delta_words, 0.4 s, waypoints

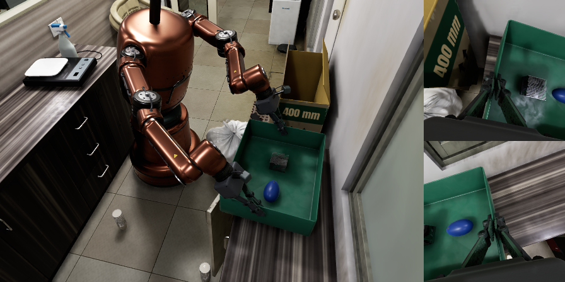R 125 814 506, 61 77 -21, -33 0 -94, 3. L 269 815 882, 48 86 -17, -33 0 -94, 3. Camera 1655, -2 70 71, 100 3 0

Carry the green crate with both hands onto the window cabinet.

R right 20 down 27 near 3 tipnear 1 tipright 1 close 3 L right 15 down 27 tipaway 0 close 3
